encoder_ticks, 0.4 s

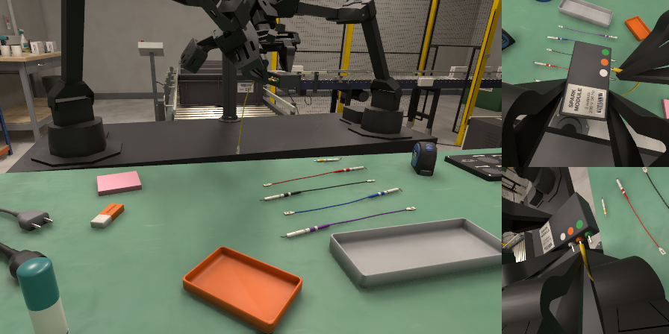R joints 41 19 77 42 81 136, 325 -59 196, -37 56 -74, 89 -3 -46, 4. L joints 79 31 56 140 -89 79, 287 -13 196, 64 6 -77, 3 -100 -5, 44. Camera 968 -283 275, -89 28 -37, 29 96 2
2516,2260,2922,2531,2964,3592,4,2947,2398,2691,3643,1041,2947,44

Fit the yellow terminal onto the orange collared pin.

2516,2260,2922,2531,2964,3592,0,2947,2398,2691,3643,1041,2947,34
